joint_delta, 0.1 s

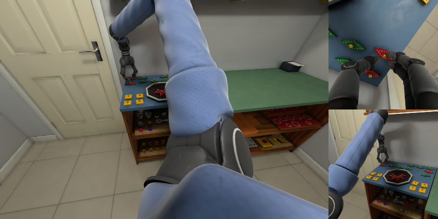R joints -38 137 -1 75 -49 46 49, 755 -796 838, 0 1 -100, 49 87 0, 18, tips 0 -21 177, 15 20 178, -15 19 178. Torso joints 444. Base. Head -64 39. Camera 93 -84 1270, 34 -69 -63, -90 -44 0

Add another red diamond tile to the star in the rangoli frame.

R491497508494505493509501t500500500i500501500m500500500 B500500500
